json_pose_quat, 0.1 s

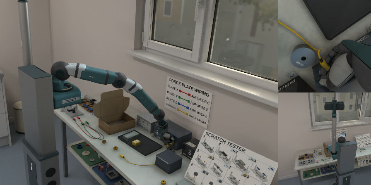R 640 -415 36, 37 -75 -56, 8 62 -78, 8, tips 17 31 106, 18 63 109, 6 45 63. Base. Camera -641 -1431 1012, 64 69 -36, 75 -66 6
{"arm": {"position": [0.640, -0.415, 0.036], "rotation": [0.186, -0.043, 0.882, -0.432], "gripper": 0.008, "thumb": [0.017, 0.031, 0.106], "index": [0.018, 0.063, 0.109], "middle": [0.006, 0.045, 0.063]}, "base": [0.000, 0.000, 0.000]}

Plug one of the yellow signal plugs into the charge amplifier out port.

{"arm": {"position": [0.641, -0.415, 0.037], "rotation": [0.187, -0.042, 0.882, -0.431], "gripper": 0.009, "index": [0.018, 0.065, 0.108], "middle": [0.006, 0.045, 0.064]}}
